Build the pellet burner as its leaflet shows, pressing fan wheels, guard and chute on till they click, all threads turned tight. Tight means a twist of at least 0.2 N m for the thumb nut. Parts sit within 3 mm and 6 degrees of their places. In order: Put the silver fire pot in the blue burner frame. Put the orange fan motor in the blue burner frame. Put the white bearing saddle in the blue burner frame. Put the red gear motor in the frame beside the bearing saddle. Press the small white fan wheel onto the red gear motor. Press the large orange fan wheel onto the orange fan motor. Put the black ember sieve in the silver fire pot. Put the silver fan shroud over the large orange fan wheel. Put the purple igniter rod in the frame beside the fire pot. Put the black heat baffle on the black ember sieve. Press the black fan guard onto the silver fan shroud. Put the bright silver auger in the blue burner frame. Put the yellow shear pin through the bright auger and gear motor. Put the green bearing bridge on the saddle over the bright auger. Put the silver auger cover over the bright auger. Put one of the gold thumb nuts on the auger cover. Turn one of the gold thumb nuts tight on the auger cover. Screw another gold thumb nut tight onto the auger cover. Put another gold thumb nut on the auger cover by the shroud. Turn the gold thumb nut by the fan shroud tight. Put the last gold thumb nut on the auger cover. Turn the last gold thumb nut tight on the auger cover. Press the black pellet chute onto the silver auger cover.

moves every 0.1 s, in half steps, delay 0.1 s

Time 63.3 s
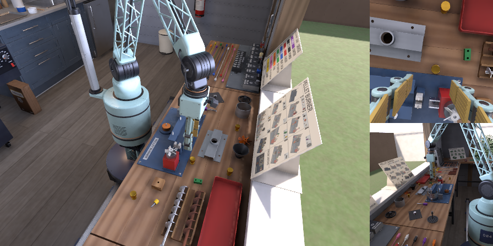C541 R514667417499600499469499405077e455510491

R612524552
R612524552
R612524552
R611524553
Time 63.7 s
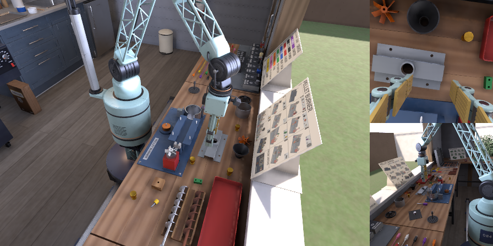C541 R538672428498600499469498405077e469515493

R611524553
R611524553
R609522550
R603522548
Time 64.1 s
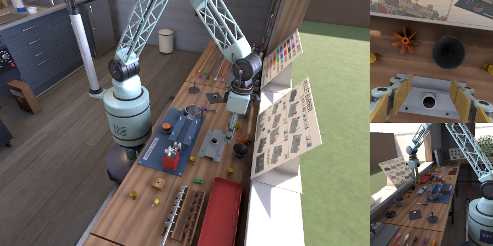C541 R561676438498600499469498405077e484521495

R590522542
R573524535
R555532525
R539544517
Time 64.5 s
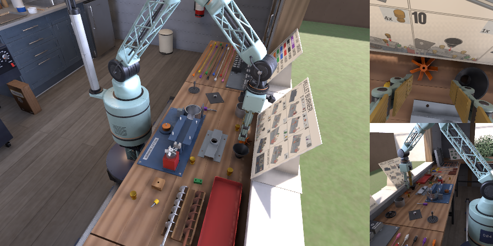C541 R578681446498600499469499405077e496528497

R527546511
R515540506
R505526503
hold
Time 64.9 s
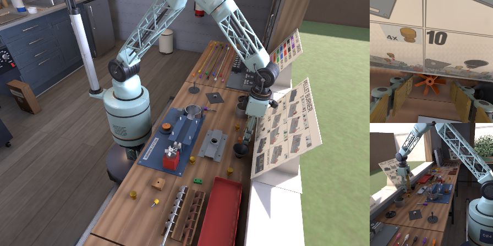C541 R584689449499600500469499405077e503533496

hold
hold
hold
R502514501500498500500
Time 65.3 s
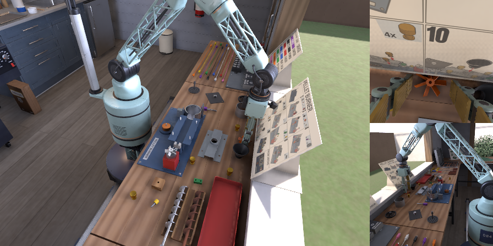C541 R583690449500600500469500405077e503533496

R502528501500496500500
R502534501
R500526500
R500514500
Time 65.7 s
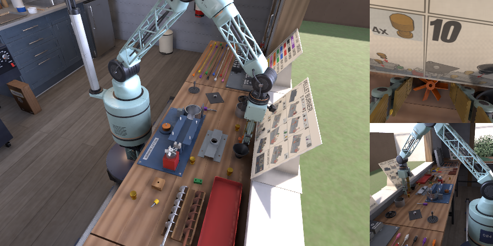C541 R584696449500600500471500404077e505535495

hold
hold
hold
R500500500500500500460
R500500500500500500460
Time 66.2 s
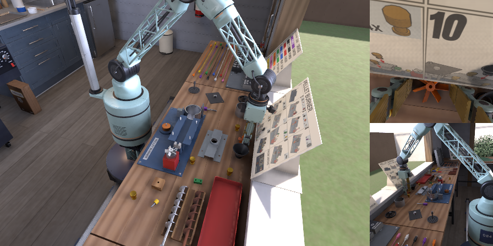C541 R584697449500600500471500404077e506536494

R500500500500500500460
R500500500500500500460
R500500500500500500490
R500500500500500500490
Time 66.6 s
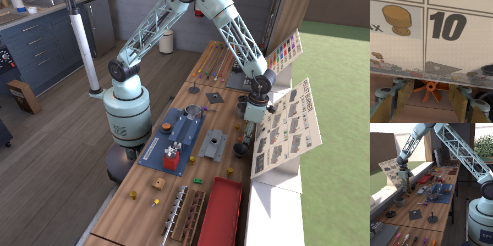C541 R584697449500600500471500404069e506536494

R500500500500500500490
R500498500
R499494502
R488490504
R477482506
R474468506
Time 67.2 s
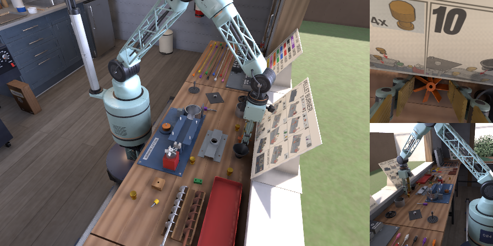C541 R582696449500600500471500404069e505535495

R472456505
R457460507
R437468508
R413470511
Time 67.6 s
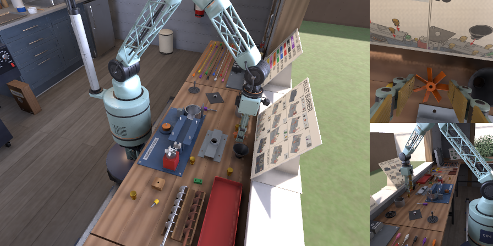C541 R574688451501600499471500404069e498528498

R393468515
R382464517
R381464516
R381466516
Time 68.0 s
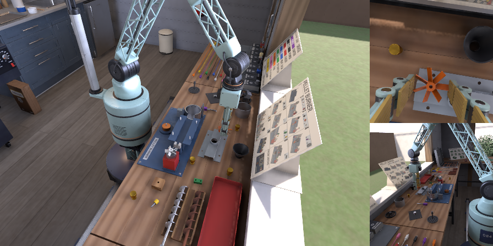C541 R552681454503600499471500404069e481517503

R380468517
R380474517
R378480516
R376490515
